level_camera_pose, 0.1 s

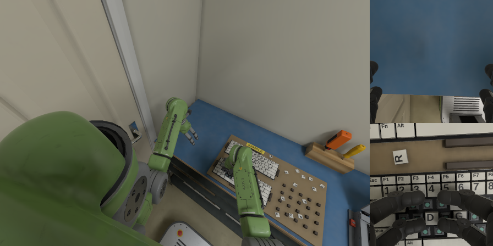R 257 764 324, 14 97 18, 79 0 -61, 13, tips 18 -14 131, 18 15 131, -18 15 130, -18 -15 131. L -5 657 485, 12 98 17, 81 0 -58, 126, tips 18 74 147, 18 -74 147, -18 -74 147, -18 74 147. Base. Camera 791, 0 75 66, 100 0 0
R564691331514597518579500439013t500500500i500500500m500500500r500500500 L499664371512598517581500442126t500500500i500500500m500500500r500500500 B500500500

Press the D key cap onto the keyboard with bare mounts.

R565691332514597518579500439006t500503500i500497500m500497500r500503500
